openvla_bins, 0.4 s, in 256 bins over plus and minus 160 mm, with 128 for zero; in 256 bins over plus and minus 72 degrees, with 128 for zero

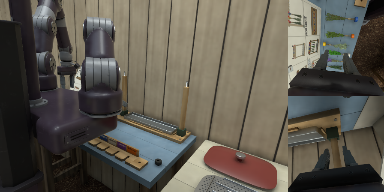R -139 49 1154, 48 37 80, -80 -19 57, 42. L -465 -59 1100, -5 97 25, -62 17 -77, 46. Base. Camera 1277, 5 -96 -26

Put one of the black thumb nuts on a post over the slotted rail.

124 123 81 130 131 138 115 197 182 135 126 158 136 125 128 128 128
